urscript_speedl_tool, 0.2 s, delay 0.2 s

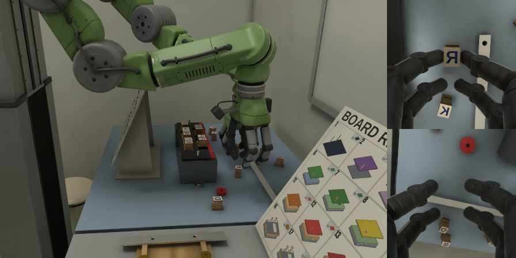R 131 327 682, 4 100 5, -40 -3 92, 28, tips 18 -22 147, 18 22 147, -18 22 147, -18 -22 146. L 131 382 847, -3 96 29, 99 -1 11, 14, tips 19 15 146, 18 -15 146, -18 -12 146, -18 11 145. Base. Camera 434, 1 36 93, 100 -2 0

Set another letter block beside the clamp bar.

speedl(in_tool([-0.185, -0.132, 0.023, -0.02, 0.10, -1.64]), a=5) # right
rq_move(198) # right
set_thumb([0.000, 0.000, 0.000]) # right
set_index([0.000, 0.000, 0.000]) # right
set_middle([0.000, 0.000, 0.000]) # right
set_ring([0.000, 0.000, 0.000]) # right
speedl(in_tool([0.000, 0.000, 0.000, 0.00, 0.00, 0.00]), a=5) # left
rq_move(255) # left
set_thumb([0.000, 0.000, 0.000]) # left
set_index([0.000, 0.009, -0.002]) # left
set_middle([0.000, 0.007, -0.003]) # left
set_ring([0.000, -0.007, -0.003]) # left
set_base([0.000, 0.000, 0.00])
